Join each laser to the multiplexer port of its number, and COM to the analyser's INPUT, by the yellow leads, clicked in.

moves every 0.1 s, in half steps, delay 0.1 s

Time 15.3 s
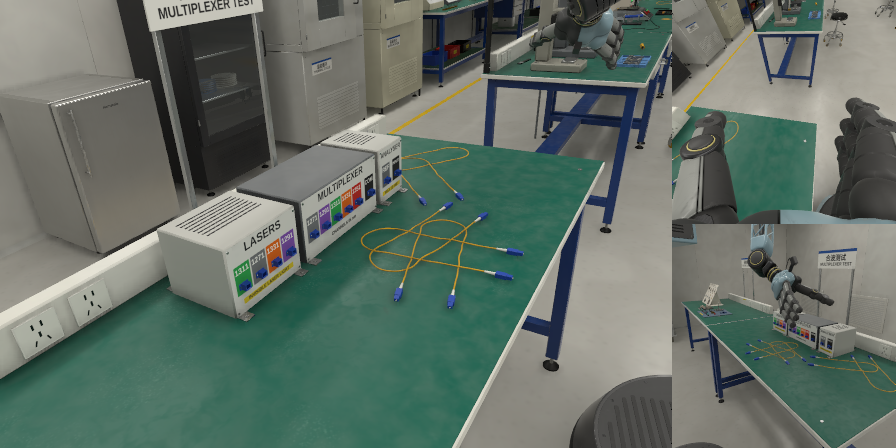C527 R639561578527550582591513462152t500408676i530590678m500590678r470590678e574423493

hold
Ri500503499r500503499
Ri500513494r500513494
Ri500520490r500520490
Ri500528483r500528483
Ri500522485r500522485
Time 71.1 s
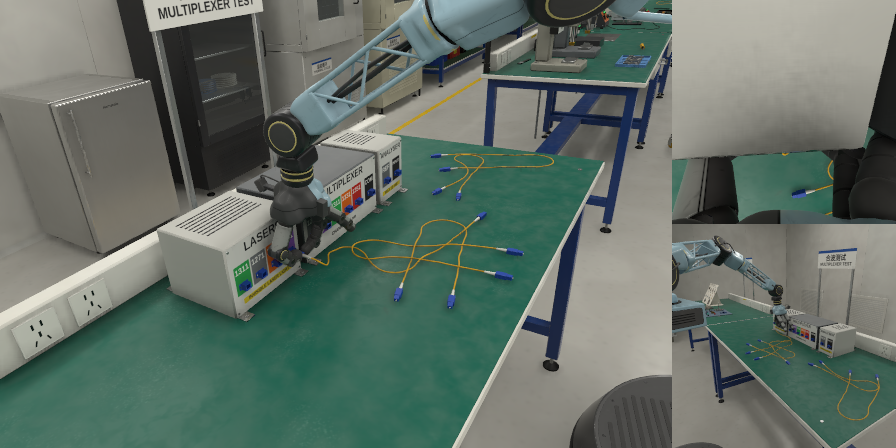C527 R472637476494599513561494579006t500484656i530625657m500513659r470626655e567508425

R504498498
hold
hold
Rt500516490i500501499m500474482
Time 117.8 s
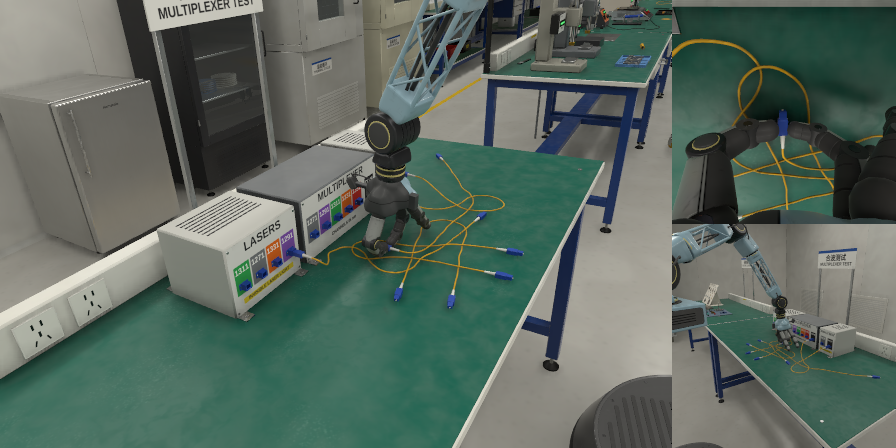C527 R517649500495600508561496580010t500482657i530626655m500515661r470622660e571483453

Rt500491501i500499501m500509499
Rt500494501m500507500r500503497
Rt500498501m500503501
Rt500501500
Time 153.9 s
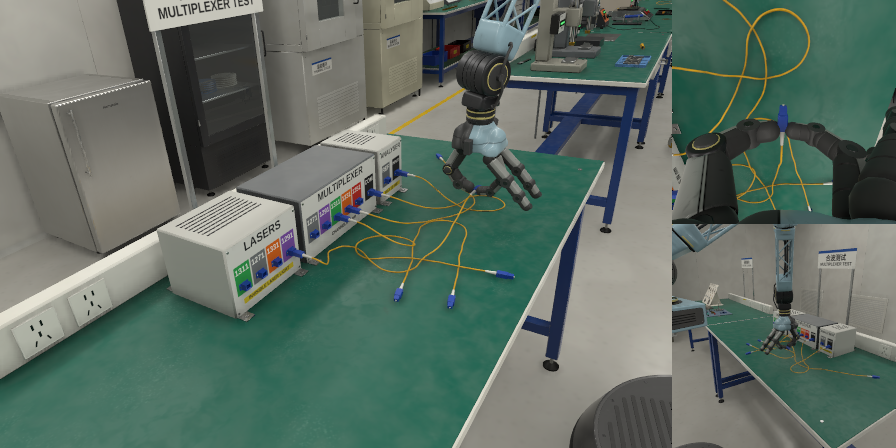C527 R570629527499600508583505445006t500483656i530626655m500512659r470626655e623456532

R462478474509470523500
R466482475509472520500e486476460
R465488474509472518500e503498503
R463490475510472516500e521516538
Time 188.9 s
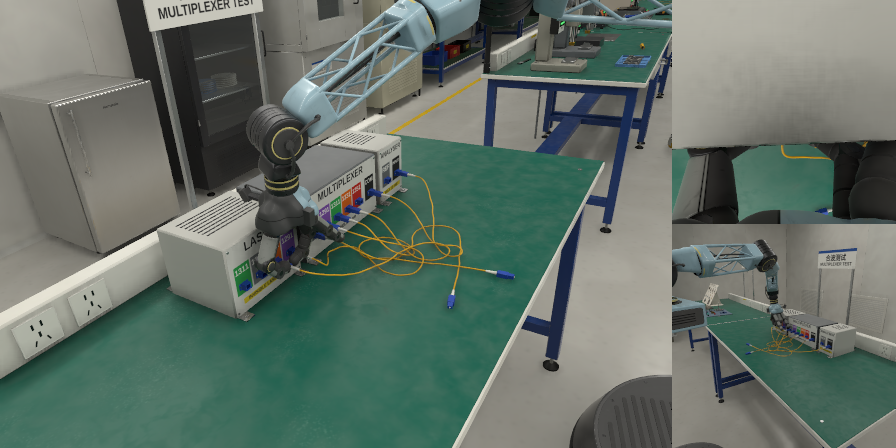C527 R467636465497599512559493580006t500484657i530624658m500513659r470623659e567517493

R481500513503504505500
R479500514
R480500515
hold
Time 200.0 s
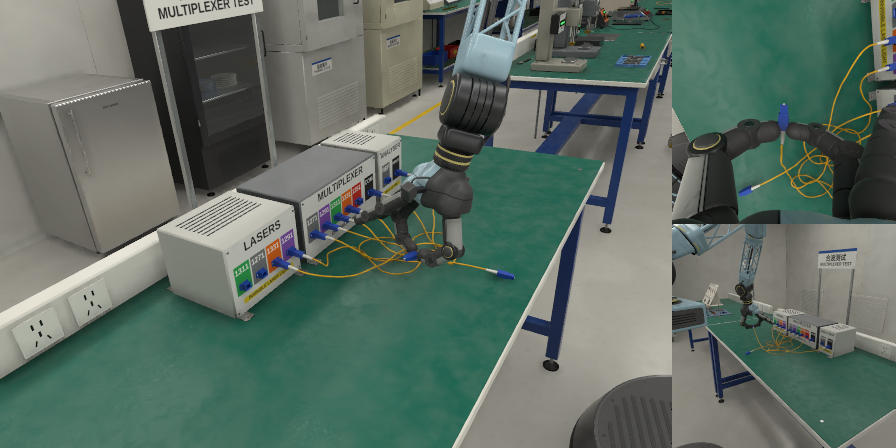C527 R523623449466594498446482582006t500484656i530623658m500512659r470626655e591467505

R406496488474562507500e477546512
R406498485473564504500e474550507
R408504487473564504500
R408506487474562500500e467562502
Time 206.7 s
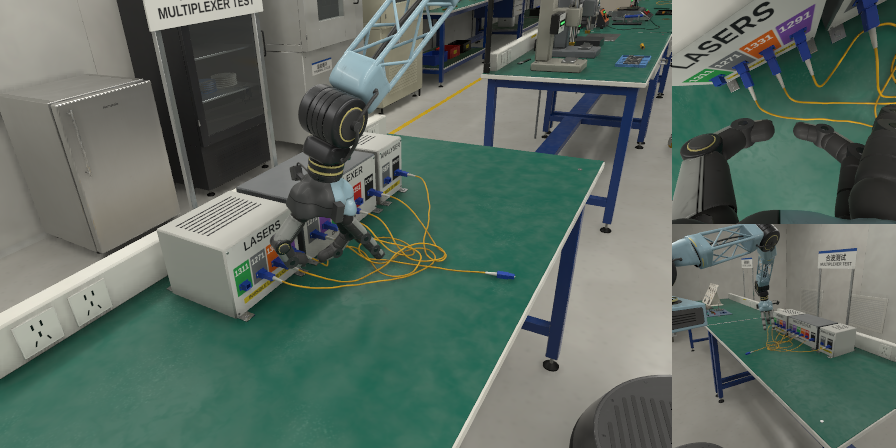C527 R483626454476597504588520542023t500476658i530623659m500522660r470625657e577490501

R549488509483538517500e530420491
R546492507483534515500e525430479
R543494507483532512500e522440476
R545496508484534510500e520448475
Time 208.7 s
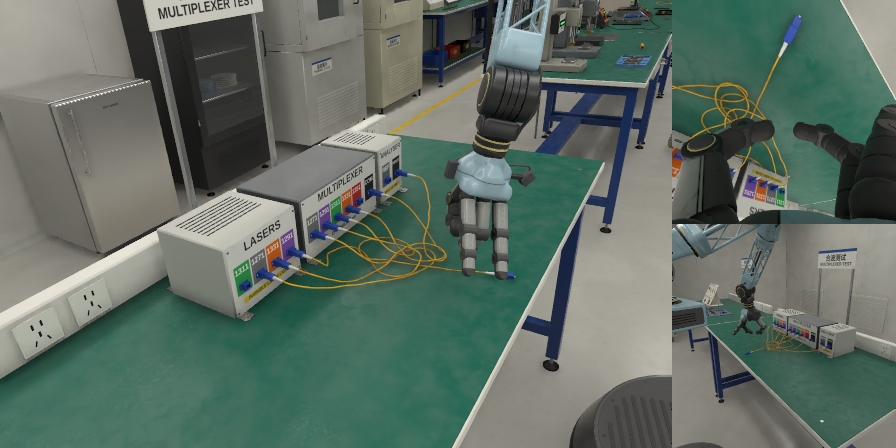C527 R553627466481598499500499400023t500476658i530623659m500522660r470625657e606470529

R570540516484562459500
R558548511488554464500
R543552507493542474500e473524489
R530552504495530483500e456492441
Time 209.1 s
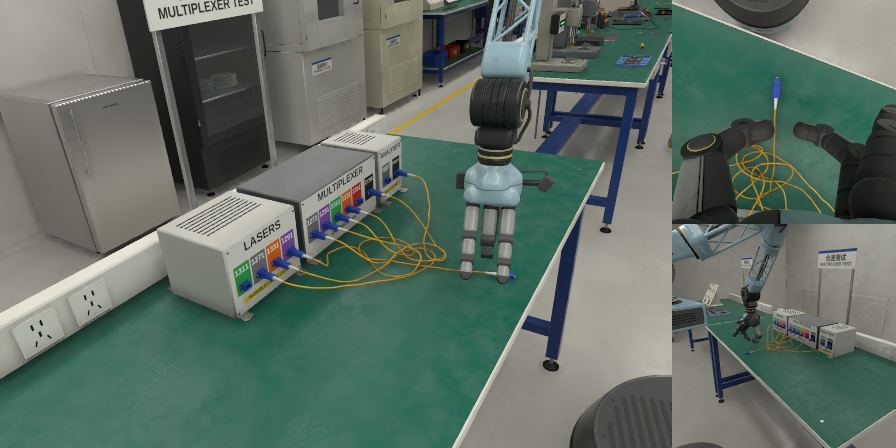C527 R566636468503600493462495408023t500476658i530623659m500522660r470625657e604475531

R516546500499516492500e449478420
R509538502e458488435
R502522504e476496463
R502508501500500500500
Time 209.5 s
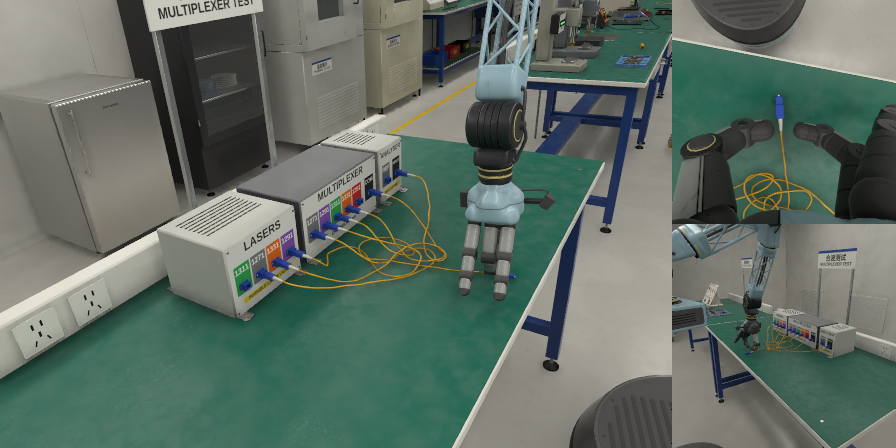C527 R568644468507599492455496411023t500476658i530623659m500522660r470625657e596473519

hold
hold
R500502500
R504510498502494501500
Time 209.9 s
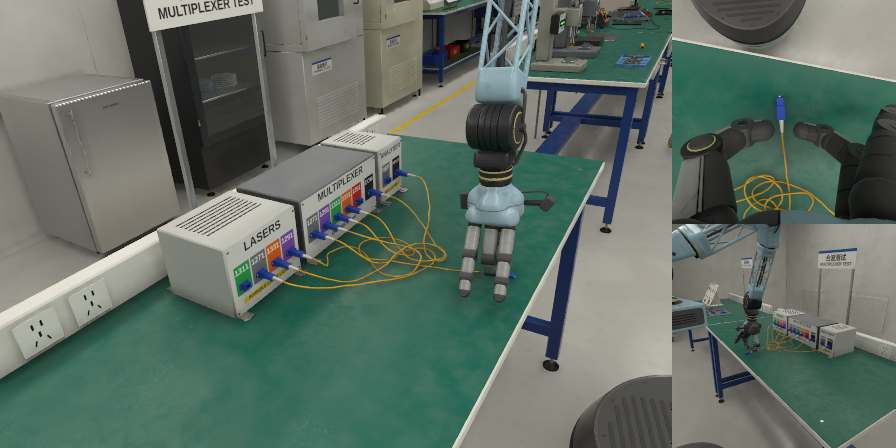C527 R568644468506599492455496411023t500476658i530623659m500522660r470625657e595473518

R508520499502488501500
R508524499e481510482
R504522501501496498500e479506475
R500516500e480502474
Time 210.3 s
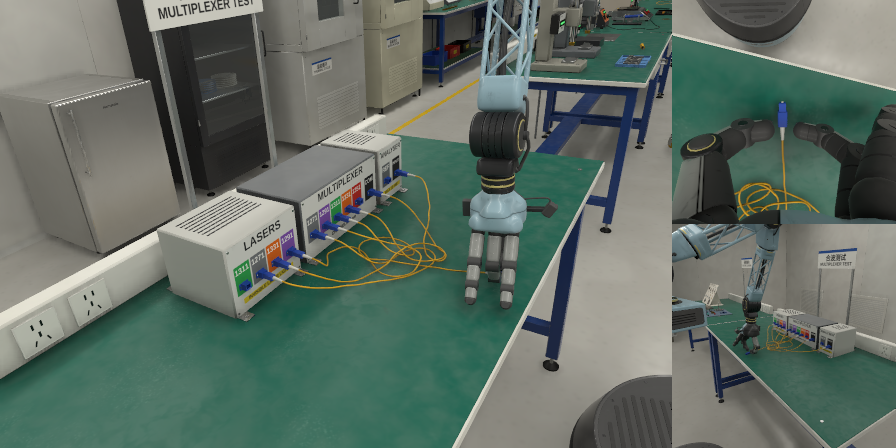C527 R570648468507600493460496408023t500476658i530623659m500522660r470625657e592474515

R500514500e485502477
R500508500e491500485
Re497502495
hold
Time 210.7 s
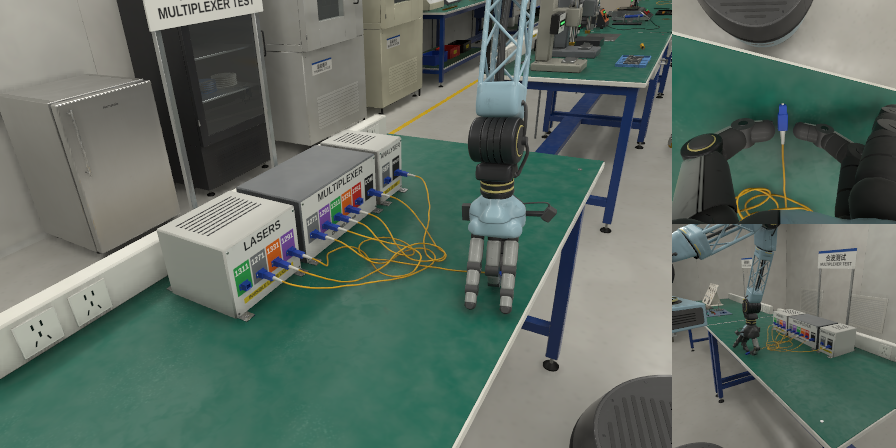C527 R569650468507600494460497408022t500477657i530623659m500522660r470625657e590474512

hold
Rt500502501i500502498m500497500
Rt500504501m500495500
hold
Rt500503501m500496501
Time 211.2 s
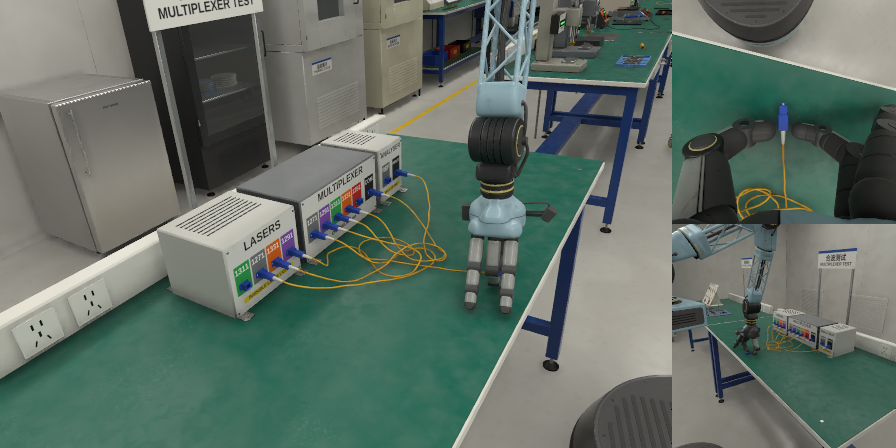C527 R570650468507600494460497408015t500479657i530622660m500518660r470625657e590474512

Rt500503501m500496501
Rm500496501
Rt500503501m500495500
Rt500502499i500502498m500494497r500499501
Rt500510494i500499501m500481488r500496504
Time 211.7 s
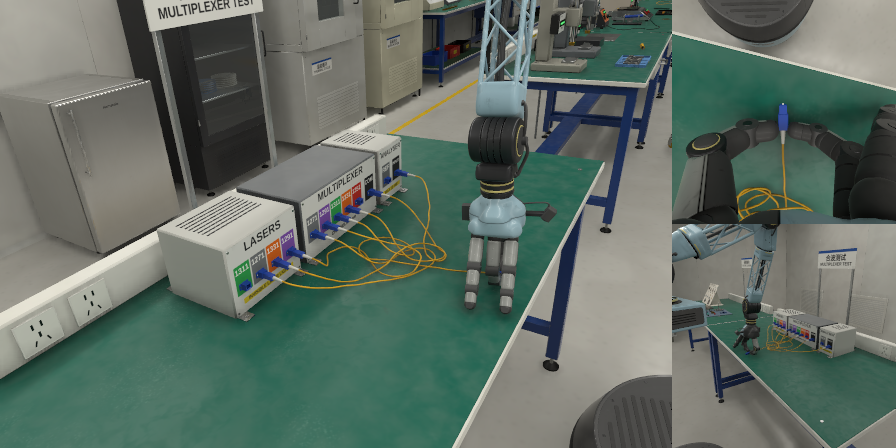C527 R569650468507600494460497408009t500482658i530622660m500514660r470625657e590474512

Rt500518488i500496503m500471478r500493506
Rt500520487i500493506m500469476r500492507
R501498498t500521487i500492506m500468475r500492506e499492489
R501492498i500492506r500492506e500484484
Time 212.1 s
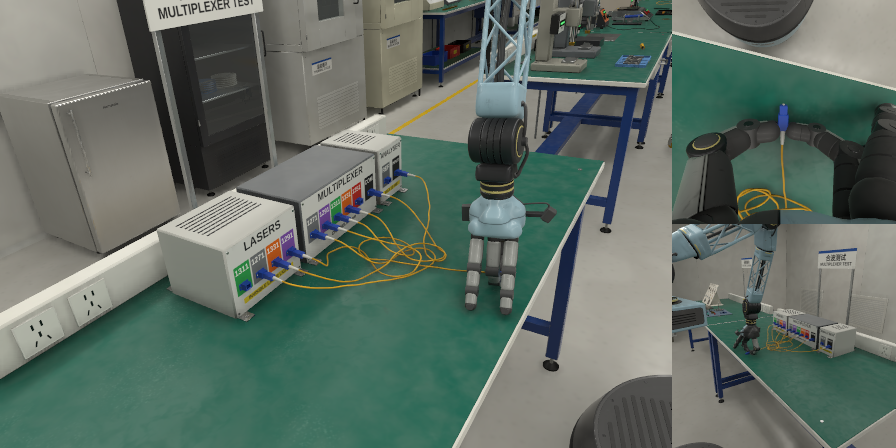C527 R569650468507600494460497408006t500483656i530616664m500512659r470620661e590474511

R500482500i500492505m500467475r500492506e504478483
R500476500500500500500i500493504r500492506e509474486
R500472500i500494504r500492505e512472489
R501474498i500493504r500493504e512474492
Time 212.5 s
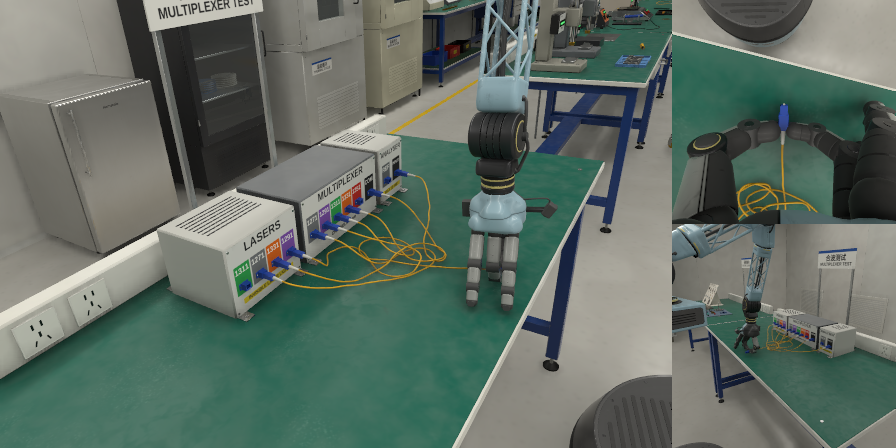C527 R570646468507600493460496408006t500484656i530606671m500513659r470611668e591469508

R500478500e510478490
R500486500i500497501r500494503
Ri500497501r500493503
Ri500497501r500494503
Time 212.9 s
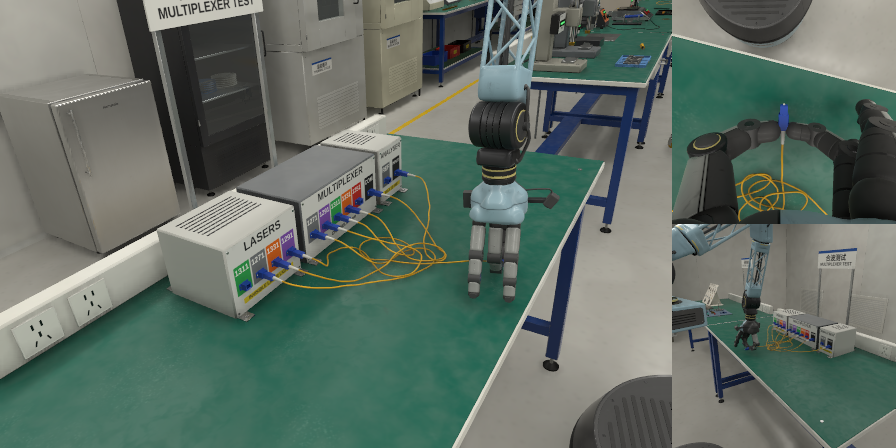C527 R569642468507600493460497408006t500484656i530601674m500513659r470603673e593466507

Ri500495502r500494503
R500500500
Ri500509495r500509495
Ri500521487r500521487
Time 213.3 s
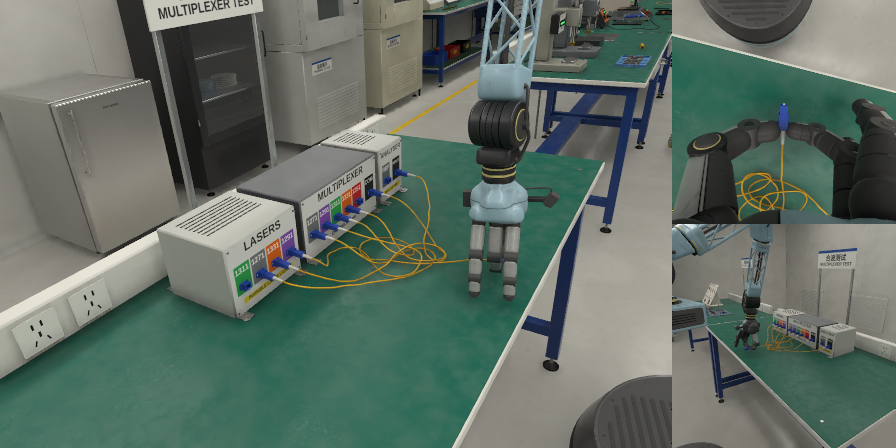C527 R570642468507600493461497408006t500484656i530596675m500513659r470596676e593466507

Ri500521487r500521487
Ri500518487r500519486
Ri500512490r500513490
Ri500508493
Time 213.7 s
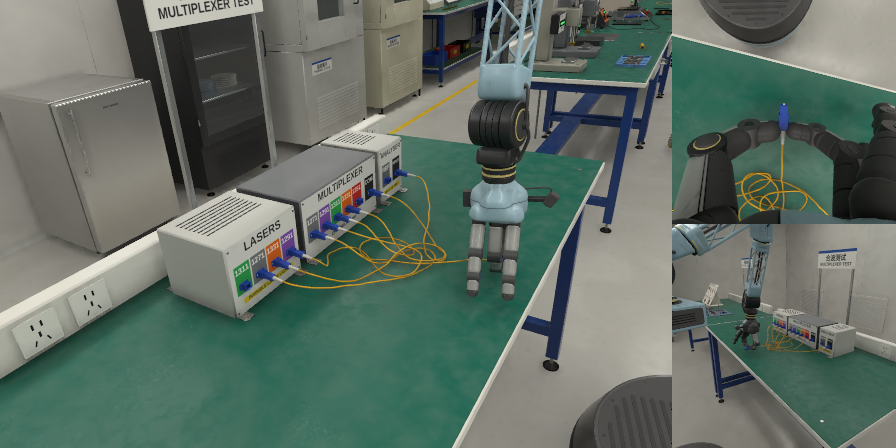C527 R570642468507600493461497408006t500484656i530620661m500513659r470620660e593466507

hold
hold
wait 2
R498482499e506482489
R494466498502496501500e515466484
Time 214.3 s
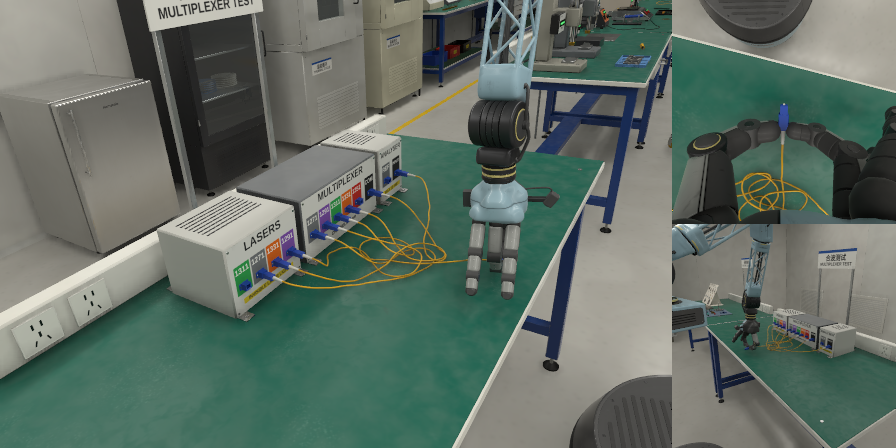C527 R570642468507600493461497408006t500484656i530626656m500513659r470626656e593465506

R481448492502484504500e526460493
R469442488501468508500e532466511
R451444481503452518500e526460487
R441454478507444529500e513454446
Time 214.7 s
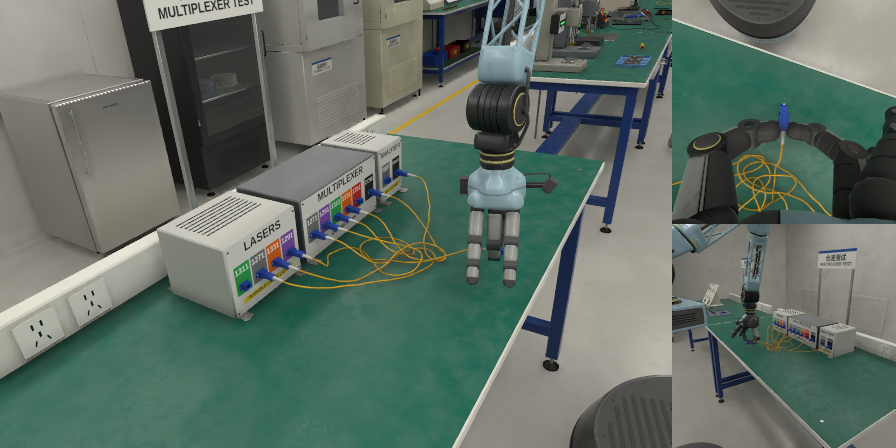C527 R565632466503600495475496403006t500484656i530626656m500513659r470626656e599457505

R446470474509450528500e499458422
R458480482508462522500e496466422
R465488489508468519500e493474430
R466488488508470519500e496486461
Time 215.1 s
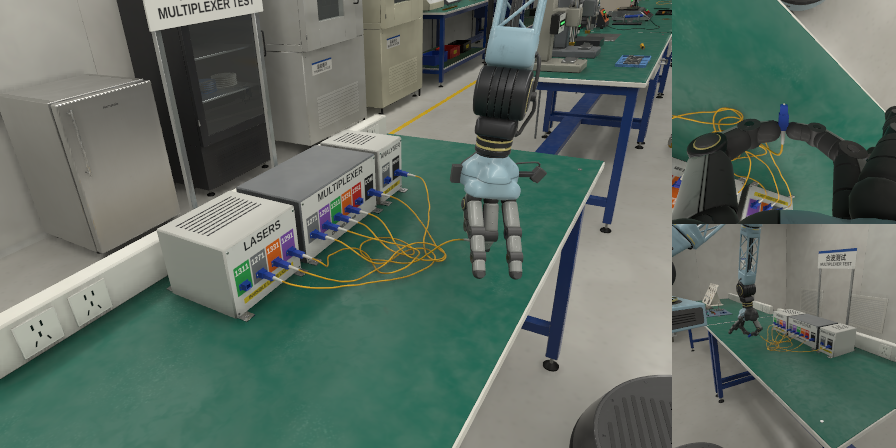C527 R554626463487599499508500400006t500484656i530626656m500513659r470626656e598450491

R457488483510462519500e499502502
R445488481515454523500
R432488476517446524500
R423488468518438520500
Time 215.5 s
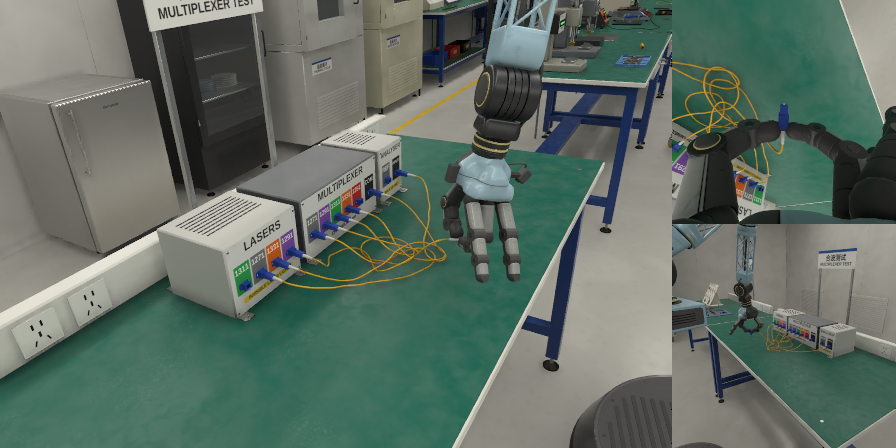C527 R544624459473596501535511407006t500484656i530626655m500513659r470626656e597452491

R420492468520434514500
R419494470521436509500e476502429
R422494470521440506500e477500411
R423496471521442506500e477502401
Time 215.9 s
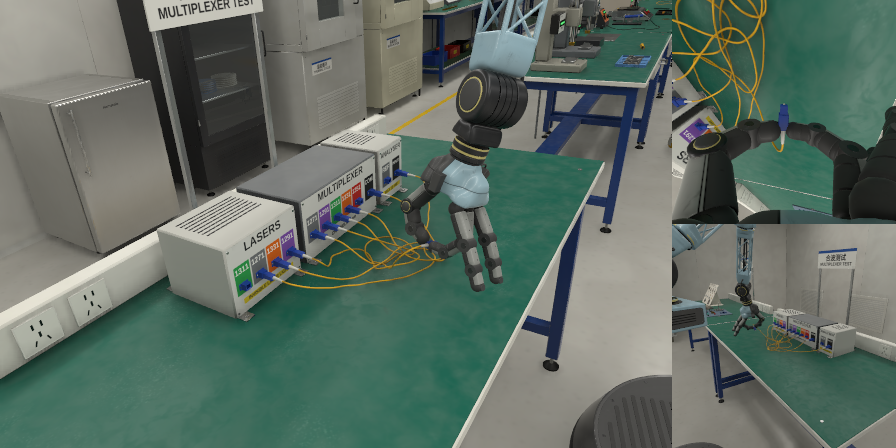C527 R528623453465594499570526434006t500484656i530626655m500513659r470626656e592452477

R425498472522442505500e478506400
R426498473522442505500e480512401
R426498471523442506500e483518404
R426502471523442506500e482524405
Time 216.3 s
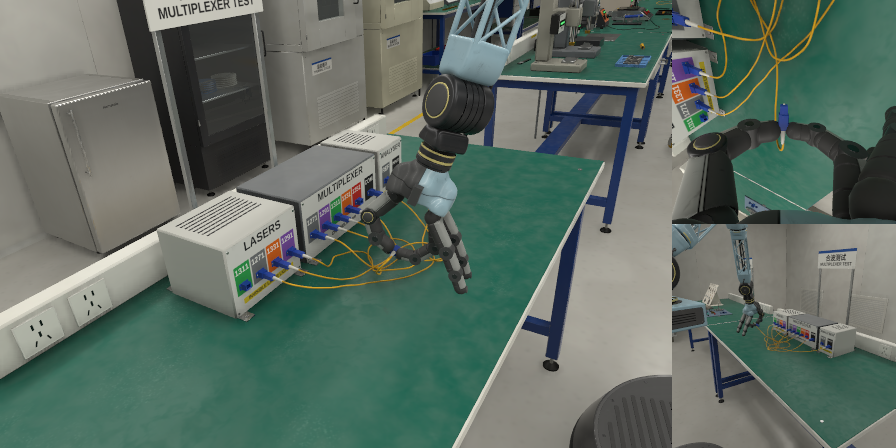C527 R513622448463593498589535472006t500484656i530626655m500513659r470626656e588454456

R425504472525442505500e482532408
R428504475523444501500e484534409
R439506476519452495500e485540411
R447504480519458492500e486540419
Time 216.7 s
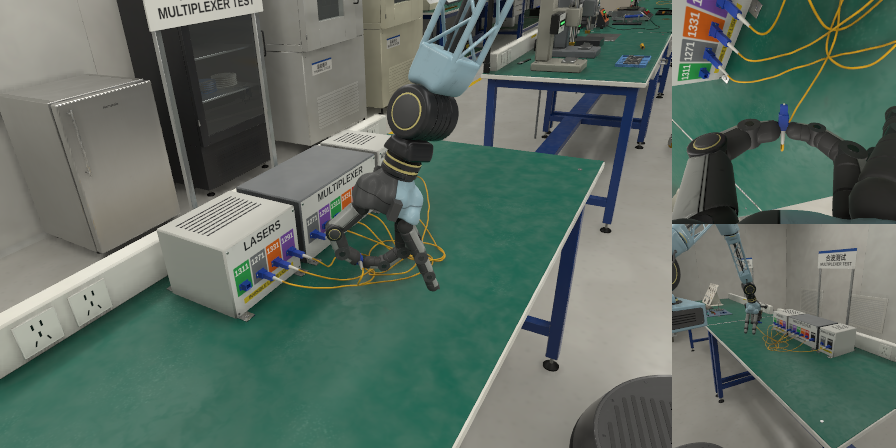C527 R498623442463593497592537516006t500484656i530626655m500513659r470626656e585461437

R447506480520458488500e485550423
R438510478522450479500e477572417
R431514477524446471500e468594425
R433516481522448469500e462600451
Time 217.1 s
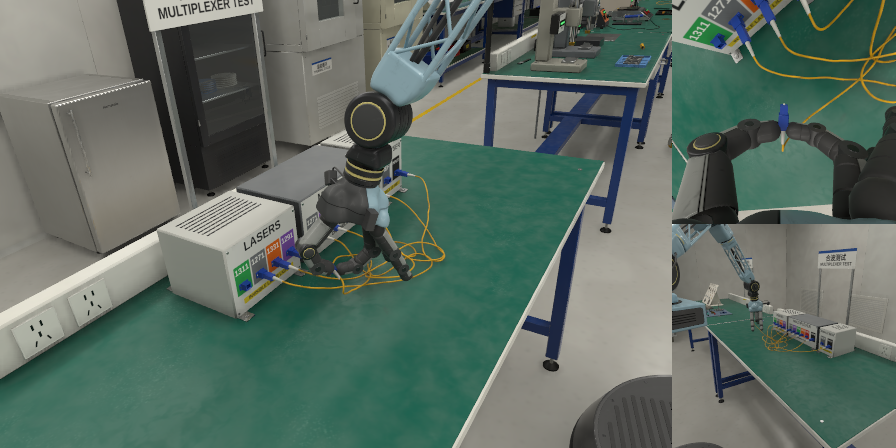C527 R486625438475597500584522550006t500484656i530626655m500513659r470626656e580475422

R438518491520454470500
R438522501514458473500
R431528508509462479500
R436528515504472488500
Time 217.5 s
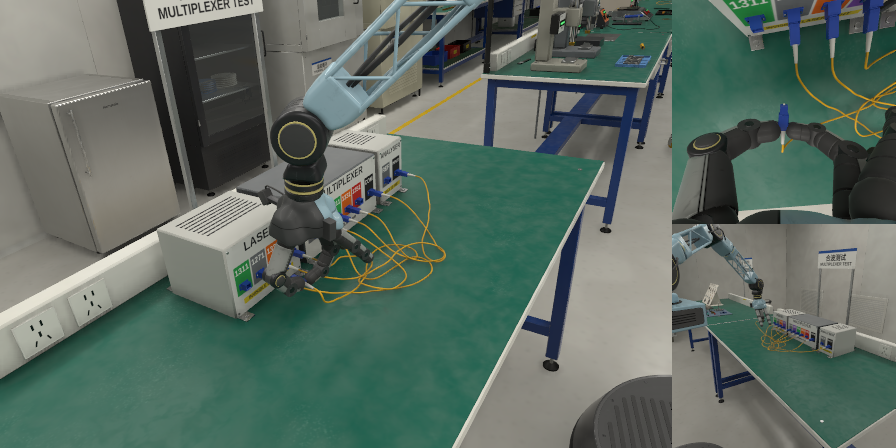C527 R474629437495600508565497576006t500484656i530626655m500513659r470626656e571497421

R451522519
R470512514
R487506507499500502500
hold
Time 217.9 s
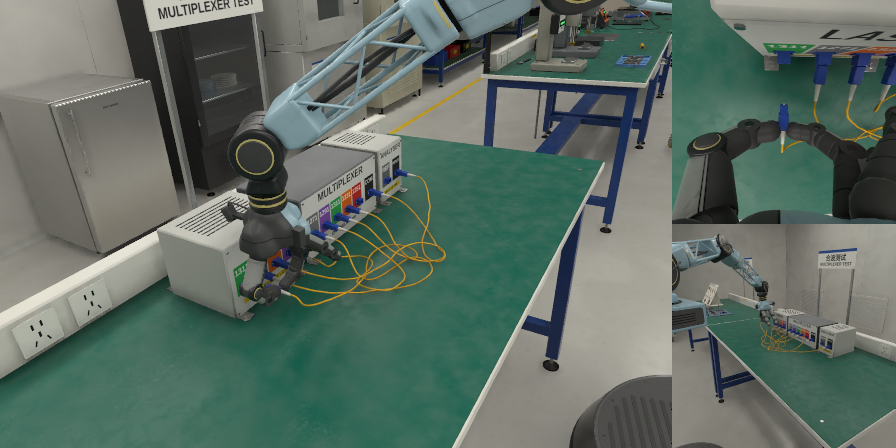C527 R465633440498600509558494581006t500484656i530626655m500513659r470626656e567507426

hold
hold
R485510509
R472518519502502501500
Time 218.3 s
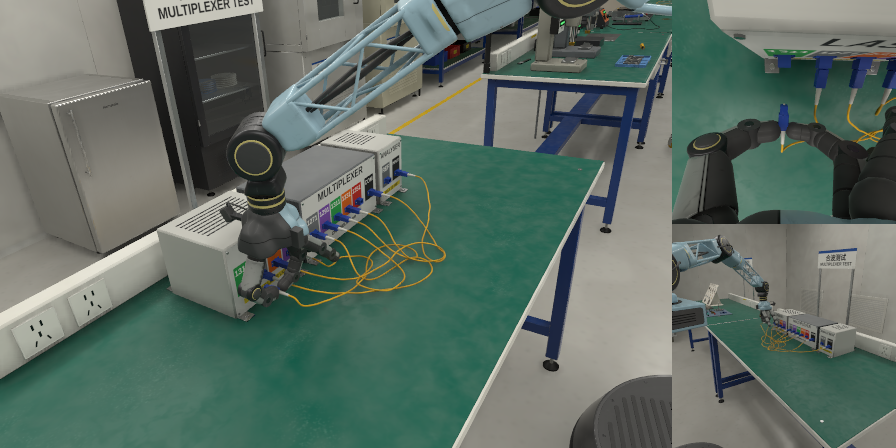C527 R465633440498600508558494581006t500484656i530626655m500513659r470626656e567508426

R463520527
R461510525
R471500520
R480500512
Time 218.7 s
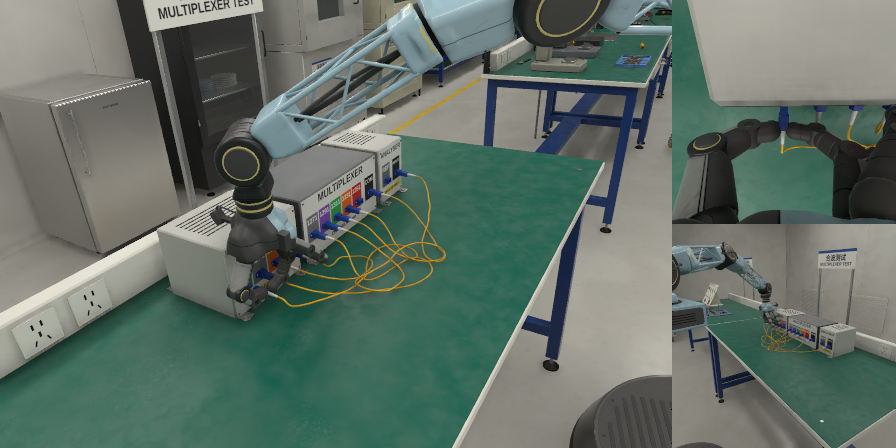C527 R457636445498600509559494581006t500484656i530626655m500513659r470626656e564519432

R488498508
R489500507
R489498507
R493500505
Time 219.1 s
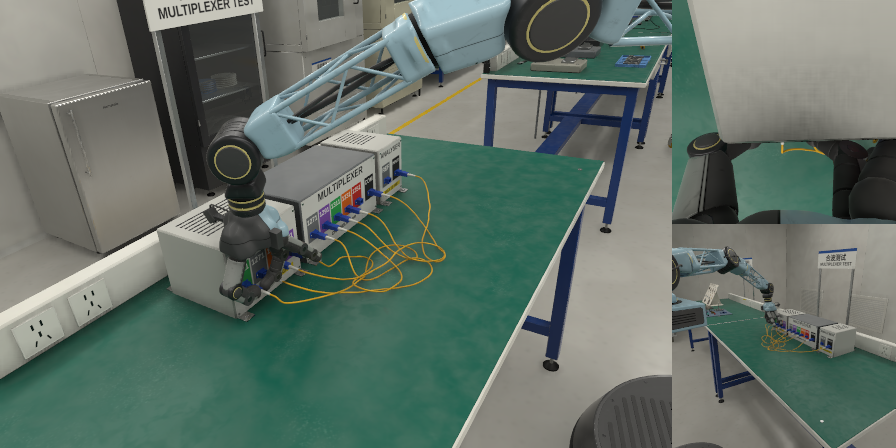C527 R455636446498600509559494581006t500484656i530626655m500513659r470626656e563522434

hold
hold
hold
hold
R492500506500502503500
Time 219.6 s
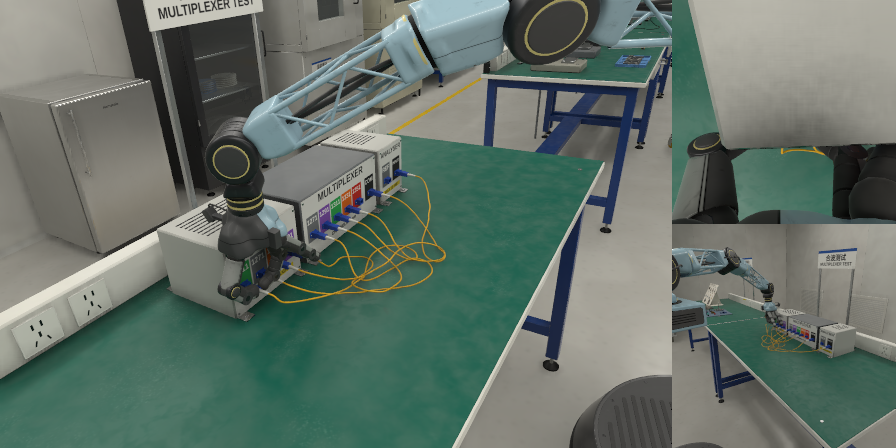C527 R455636446498600509559494581006t500484657i530626655m500513659r470626656e563522434

R488500508502504504500
R484500510502504504500
R481502513502504504500
R480502515502502504500
